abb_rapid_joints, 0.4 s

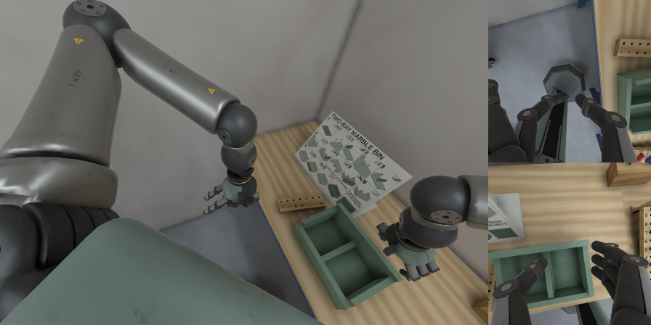R joints 115 37 -133 132 -77 -14 -44, 422 -301 227, 18 -35 -92, -72 -68 11, 70, tips 0 -45 144, 23 42 146, 0 43 146, -23 42 147. L joints 113 36 -116 139 -68 4 -50, 351 155 259, 0 0 -100, 50 -86 -1, 16, tips 0 18 145, 23 -103 129, 0 -16 147, -23 -102 129. Torso joints 852. Base. Camera 124 33 774, 57 27 -77, 43 -90 0
T_ROB_R: MoveAbsJ [114.9,37.0,-132.8,132.4,-77.3,-14.1,-44.5], vmax, fine, tool0;
T_ROB_R: g_MoveTo 69.6;
T_ROB_R: Set_thumb [0.0,-44.8,144.5];
T_ROB_R: Set_index [23.0,42.2,146.3];
T_ROB_R: Set_middle [0.0,42.5,146.5];
T_ROB_R: Set_ring [-23.0,42.3,146.5];
T_ROB_L: MoveAbsJ [113.5,36.2,-116.2,139.2,-68.4,3.7,-50.4], vmax, fine, tool0;
T_ROB_L: g_MoveTo 16.2;
T_ROB_L: Set_thumb [0.0,18.1,145.3];
T_ROB_L: Set_index [23.0,-102.6,128.8];
T_ROB_L: Set_middle [0.0,-15.7,146.6];
T_ROB_L: Set_ring [-23.0,-102.4,129.4];
Set_torso [852.0];
Set_base [0.0,0.0,0.0];

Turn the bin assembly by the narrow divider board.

Stop;
